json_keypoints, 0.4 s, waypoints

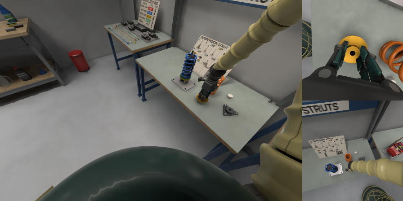R 691 -357 52, 0 0 -100, 60 -80 0, 35. Base. Camera 127 4 660, 63 4 -77, 6 -100 0
{"arm": {"points": [691.6, -356.4, 171.8, 674.7, -335.0, 51.8, 708.1, -378.9, 51.9]}, "base": [0.0, 0.0, 0.000]}

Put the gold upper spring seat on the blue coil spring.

{"arm": {"points": [711.9, -346.8, 327.4, 697.7, -328.8, 207.4, 725.3, -365.0, 207.3]}}
